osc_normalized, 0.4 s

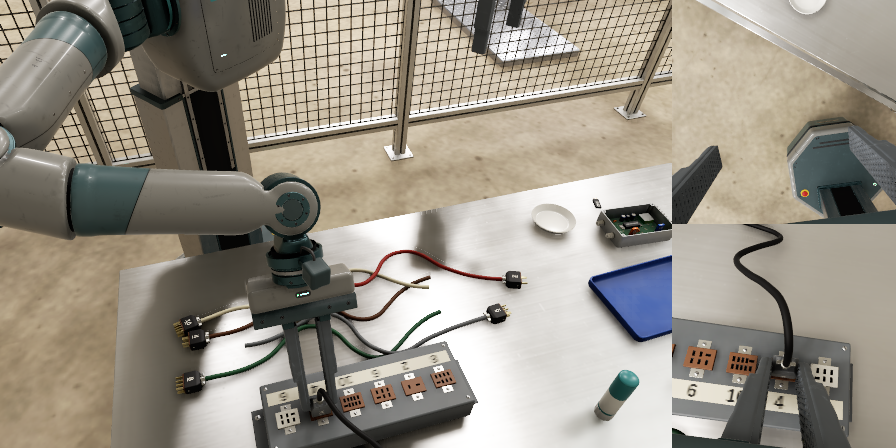R 675 -432 67, 41 -31 -86, -59 -80 1, 25. L 556 228 293, 0 0 -100, 0 -100 0, 128. Camera 906 -668 697, -46 55 -70, 78 63 -1

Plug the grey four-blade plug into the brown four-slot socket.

[-0.048, 0.030, 0.076, 0.001, 0.002, 0.001, 0.46, 0.000, -0.001, 0.000, 0.000, 0.000, -0.001, -1.00]
